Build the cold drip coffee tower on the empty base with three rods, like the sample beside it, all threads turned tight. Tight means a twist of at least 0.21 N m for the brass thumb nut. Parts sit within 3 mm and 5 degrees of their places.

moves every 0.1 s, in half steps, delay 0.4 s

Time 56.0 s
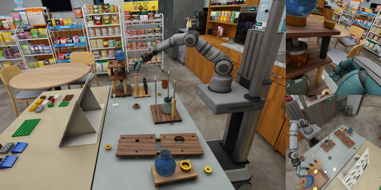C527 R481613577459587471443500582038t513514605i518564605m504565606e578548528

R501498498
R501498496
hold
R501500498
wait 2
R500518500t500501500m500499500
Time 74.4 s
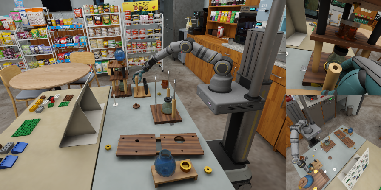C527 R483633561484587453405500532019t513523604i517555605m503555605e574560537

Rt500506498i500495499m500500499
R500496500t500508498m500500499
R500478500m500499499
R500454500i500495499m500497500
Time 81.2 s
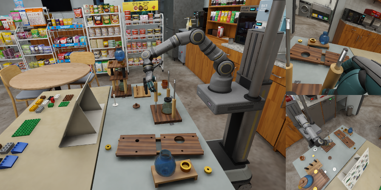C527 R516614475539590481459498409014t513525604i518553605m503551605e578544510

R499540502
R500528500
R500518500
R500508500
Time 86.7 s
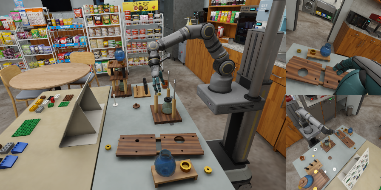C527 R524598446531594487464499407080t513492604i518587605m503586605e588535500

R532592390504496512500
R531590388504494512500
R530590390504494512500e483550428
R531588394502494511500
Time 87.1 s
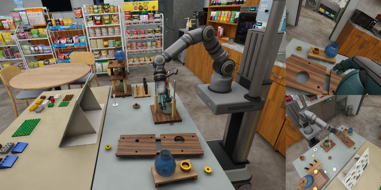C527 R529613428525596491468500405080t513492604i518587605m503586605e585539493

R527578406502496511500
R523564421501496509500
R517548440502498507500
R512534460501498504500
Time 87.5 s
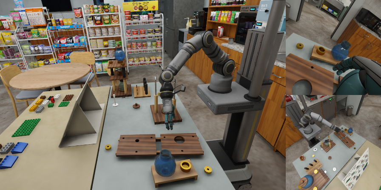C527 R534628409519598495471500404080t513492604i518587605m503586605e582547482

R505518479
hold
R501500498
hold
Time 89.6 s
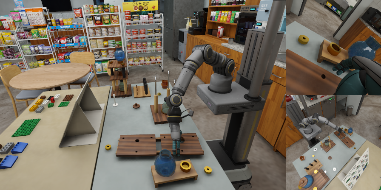C527 R538648395514599496473500404079t513493604i518585605m503586605e578559473

Rt500507500i500493500m500494500
hold
Rt500507500i500494500m500494500
Rt500506500i500494500m500499500
Rt500502500i500493500
Ri500498500
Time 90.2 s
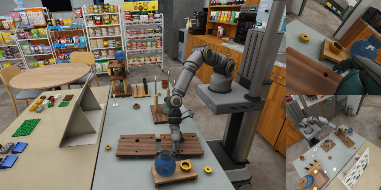C527 R538649395514599496473500404073t513497604i518582605m503583605e578559473

Rt500513501i500493501m500495501
Rt501525499i499486500m500491500
Rt502534496i499480499m500488500
Ri499480499
R499486502i499479499
R499462502
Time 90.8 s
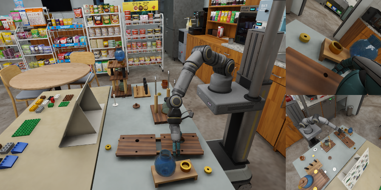C527 R538649395514599496473500404064t512502604i518576605m503581605e578559473

R496432511500504500500
R495406526500512500500
R491386543500520500500
R488376559500528500500
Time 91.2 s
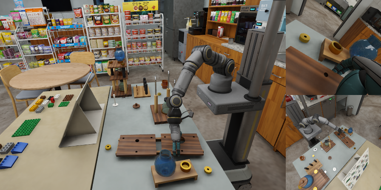C527 R538647395514599496473500404062t513503605i517576605m503580605e578558473

R487370567500532500500
R486368571500532500500
R486368571500534500500
R485368573500534500500
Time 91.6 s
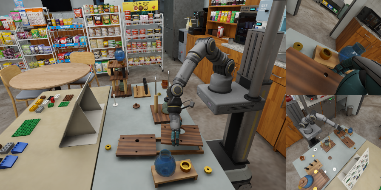C527 R537631400513599495464500407062t513503605i517576605m503580605e585547478

R487368574501534498500
R485368573501534498500
R486374571501532498500
R486388565500530500500
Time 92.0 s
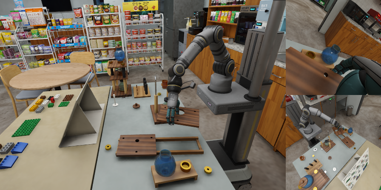C527 R534610411511599492448499415062t513503605i517576605m503580605e596534486

R488408559500528500500
R490434554502524501500
R488456557502526501500
R484472571501532498500
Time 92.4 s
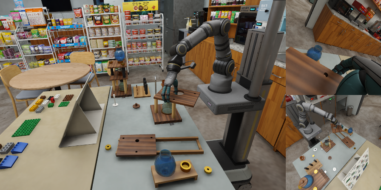C527 R532589423510599490433499426062t513503605i517576605m503580605e606528493

R481482584501540498500
R479488596500546500500
R479494603500548500500
R479498607500550500500
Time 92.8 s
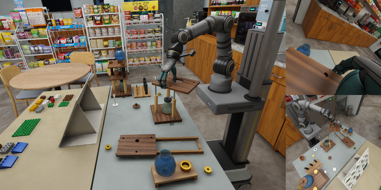C527 R530580432508599489422499437062t513503605i517576605m503580605e611526497

R479498607500550500500t501531495
R479500607500550500500
R478502605500550500500
R478506605501550498500
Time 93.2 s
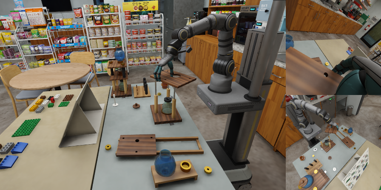C527 R527579448505599487408499460062t513503605i517576605m503580605e617524502

R478510598501546498500
R482514587503542499500
R486516569502532501500
R490516552502524501500
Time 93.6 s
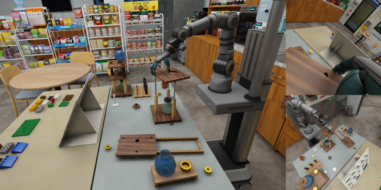C527 R524579463501599485401499484062t513503605i517576605m503580605e620523505

R492512533500516500500
hold
R497502508
hold
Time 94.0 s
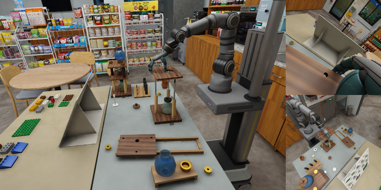C527 R521582476498599486400499506062t513503604i517576605m503580605e622523507

hold
hold
R499500502498500499500
R501502503496500499500
R501506503494500498500
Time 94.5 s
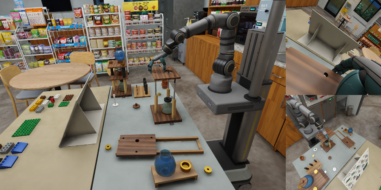C527 R520583479498599486401499512062t513503604i517576605m503580605e622523507

R501510503t500530496m501488500
R499512502
R499514502
R499514502
R499514502
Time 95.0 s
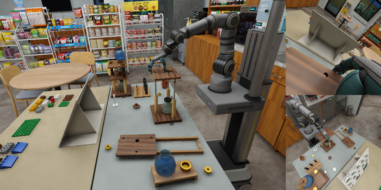C527 R520584479498599484401500512062t512503605i517576605m503580605e622523507

hold
hold
hold
R499498502
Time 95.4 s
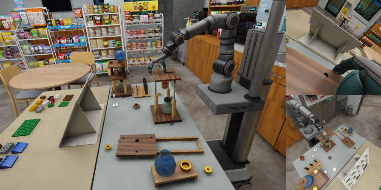C527 R520586480498599484401500512062t511503604i517576605m503580605e621523507

Rt503531495i500479498
hold
hold
R498500499
hold
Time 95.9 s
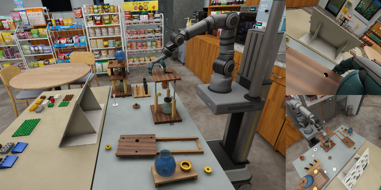C527 R521587480499599483401501512062t511503604i517576605m503580605e621523507

hold
R498498499500502500500
R498498499500504500500
R499504502
R499506502
R499506502
hold
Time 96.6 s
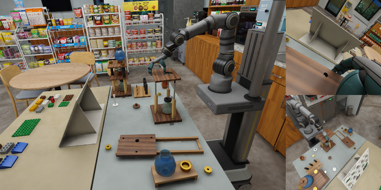C527 R520586479499599484401501512062t512503604i518576605m503580606e621523507

hold
Rt504531496m500489499
hold
hold
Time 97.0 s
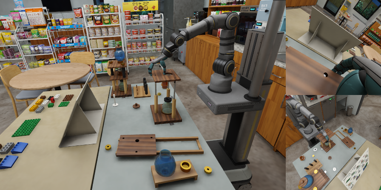C527 R520587479498599484401501513062t512503604i518576605m503580606e621523507

hold
hold
R498500499
hold
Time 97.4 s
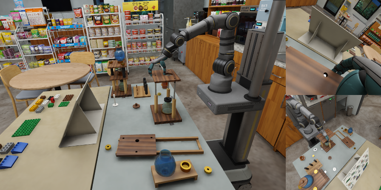C527 R520588479498599484401501513062t513503604i518576605m503580605e621523507

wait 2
R500510500
R499522502500498500500
R499530502
R499530502
R499520502
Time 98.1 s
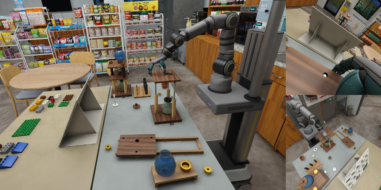C527 R520588479498599484401501513062t513503604i518576605m503580605e621523507

hold
hold
hold
hold
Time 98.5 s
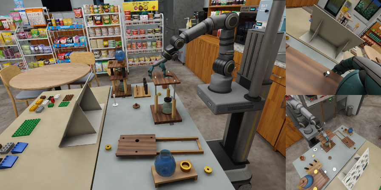C527 R520592479498599484401500512062t513503604i518576605m503579605e620523506

R497502501
hold
hold
hold
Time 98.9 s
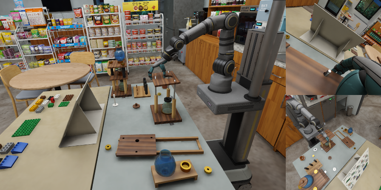C527 R520593479499599484401501512062t513503604i518575605m503579605e619523506

R499502502
R501502504
R499502504
hold
R497504503
R497506501
R497508501
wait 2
R497504501501500503500
hold
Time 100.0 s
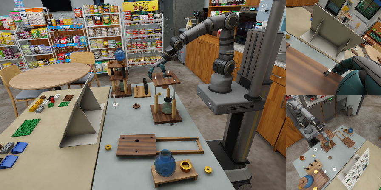C527 R520593480499599484401501512062t514502604i518575605m503579605e619523506

hold
R497502501499500502500
R496500501
R497500501t501532496
hold
R499502502
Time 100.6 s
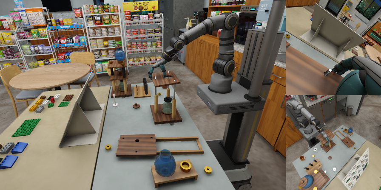C527 R520593480500599484401501511062t513503604i518575605m503579605e619523506

hold
hold
R499502504
R497504503
R497506501
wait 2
R497504501
hold
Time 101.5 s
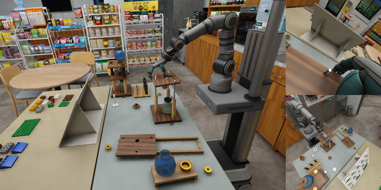C527 R520593480500599483401501511062t513502604i518575605m503579605e619523506

hold
R499516502
R499536502500498500500
R499560502
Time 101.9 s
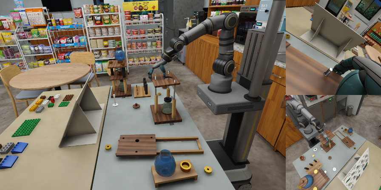C527 R520594480499599484401501511062t512502604i518575605m503579605e619524506

R499576502
R500582500t503532496
R500582500
R500570500
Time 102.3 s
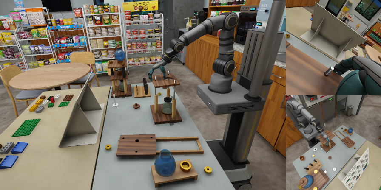C527 R520597480499599484401500511062t512503604i518575605m503579605e618524505

R499556502
R499542502
R499530502
hold
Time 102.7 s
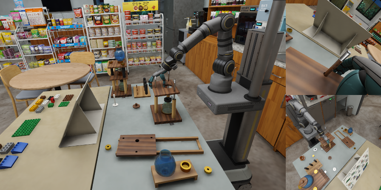C527 R520611480499599484401500510062t513502604i518575605m503579605e612525502

R499508502
hold
hold
hold
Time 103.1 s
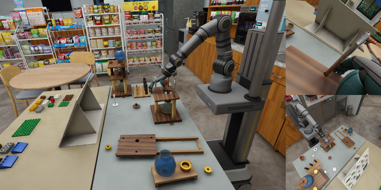C527 R520617480498599484401500510062t513502604i518575605m503579605e609526501

R500510500
R499514502
hold
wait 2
R497500501500500500500
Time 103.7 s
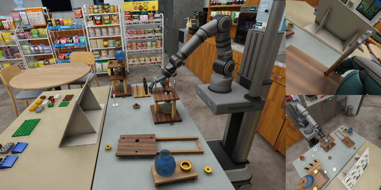C527 R520617480498599483401500510062t513502604i518575605m503579605e609526501

hold
hold
hold
R497500501
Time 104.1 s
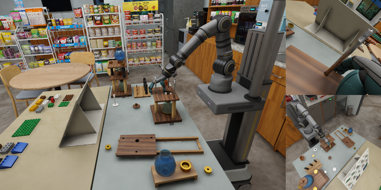C527 R520618480498599483401499510062t513502604i518575605m503578605e609526501

Rt504532496i498481499m500491500
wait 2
Rt504531496i499481499m500492499
Rt502515500i499491500m500496500
Rt499500500i501500500m500501500
Rt500499500i500501500
R499500502500500500500t500499500i500502500m500502500
Rt500499500i500502500m500502500
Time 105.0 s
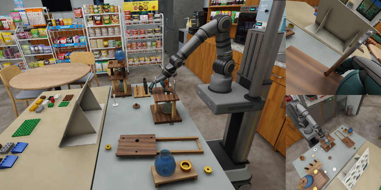C527 R520618479498599483400499510063t513501604i518575605m503579605e609526501

Rt500498500i500504500m500504500
Rt500492499i500509500m500509500
Rt500493500m500507500
Rm500503500
hold
R499492502501500498500
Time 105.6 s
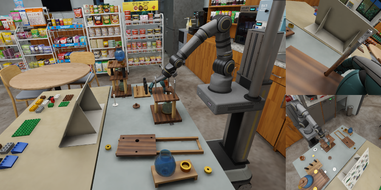C527 R520618480497599483400499510070t513498604i518579605m503582605e609526501

R499478502501500496500
R499448502
R502418501
R500388500
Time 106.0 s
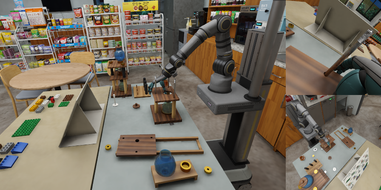C527 R520618480498599483400499510080t512492604i518586605m503587605e609526501

R500370500
R499364502
R501370503
R502388511500502500500
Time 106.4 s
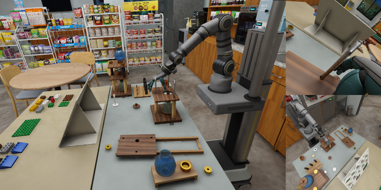C527 R520609480499599484400500510080t512492604i518586605m503587605e614524504

R503410520500506500500
R508434539502510501500
R511456559503516499500
R516474582504520499500
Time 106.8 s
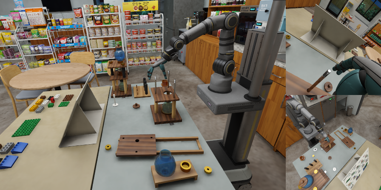C527 R520588480499599484400500510080t512492604i518586605m503587605e621523507

R520488600505526498500
R522502607505526498500
R520514605505526498500
R520530600504526499500
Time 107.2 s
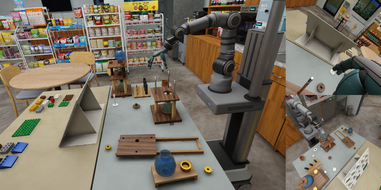C527 R522577486498599485401500516080t512492604i518586605m503587605e626523509

R522548601505526498500
R522564607505528498500
R524576612505528498500
R523584614505530498500
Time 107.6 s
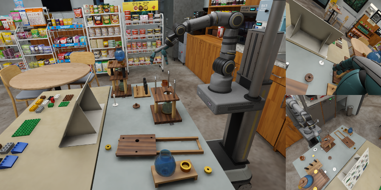C527 R525577503497599488405501530080t512492604i518586605m503587605e630523511

R525588615507530498500
R523588614508530496500
R523590614506528496500
R523590614506528496500
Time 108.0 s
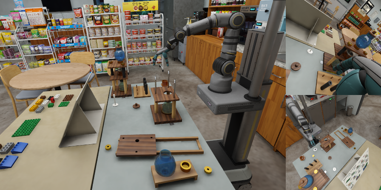C527 R529587521496600491410500544080t512492604i518586605m503587605e631524511

R523590614505528498500
R523590614505530498500
R523588614505530498500
R522586612505528498500
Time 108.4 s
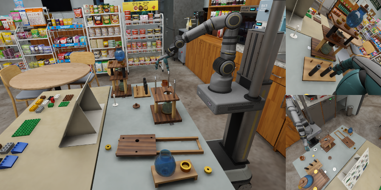C527 R533602539497600495419501559080t513492604i518586605m503587605e625523510

R522580605504526495500
R519570591503522497500
R516556576503520497500
R512544557503516499500
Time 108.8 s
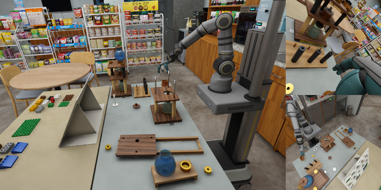C527 R537617558498600498430500571080t513492604i518586605m503587605e612525512

R508532543503512499500
R505520529
hold
R500504506
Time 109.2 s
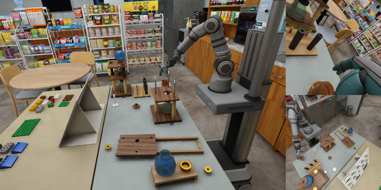C527 R540628572499600499439500579080t513492604i518586605m503587605e600529515

hold
hold
hold
R500518500t500505501i500497500m500497500
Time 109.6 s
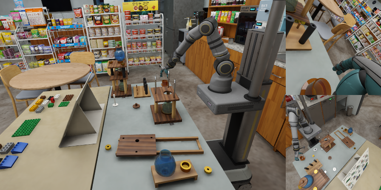C527 R541631577500600500443500582080t513492604i518586605m503587605e597530516

R499538502t500507501i500491500m500491500
R499548502i500495500m500490500
R499546502t500504500i500496500m500495500
R500530500t500503500i500497500m500496500
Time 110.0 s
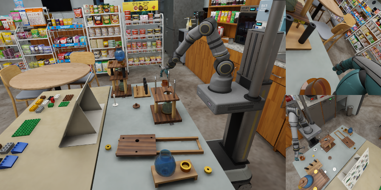C527 R541632577500600500443500582080t513492604i518585605m503587605e596531516

R500516500t500503500
Rt500499500i500501500m500499500
Rt500507500i500496500m500497500
Rt500501500i500499500m500499500
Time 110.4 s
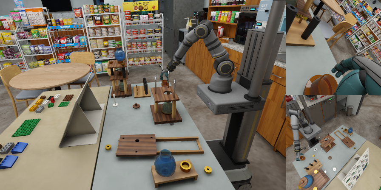C527 R541640577500600500442500582066t513499605i518578606m503578605e590534516

Rt500504500i500497500m500498500
Rt500499500m500498500
Rt500502500i500496500m500495500
Rm500495500
Ri500496500m500495500
Rt500502500i500496500m500495500
Rt500502500i500496500m500495500
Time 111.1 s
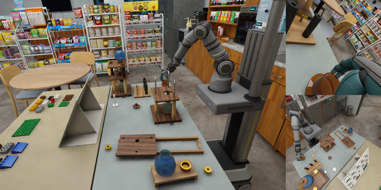C527 R541640577500600500443500582058t513503605i518574606m503573605e589535516

Rt500502500i500495500m500495500
Rt500503500i500495500m500495500
Ri500495500m500495500
Rt500498500i500495500m500500499
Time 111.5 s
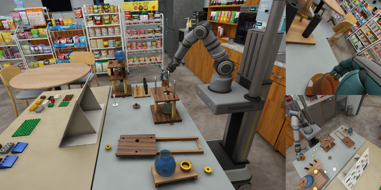C527 R541640577500600500443500582050t513505605i518569606m503567605e589535516

Rt500501500i500498500m500499500
Rt500507499i500497499m500498499
Rt501513499i500495499m500496499
hold
R500486500t500512499i500492499m500495499
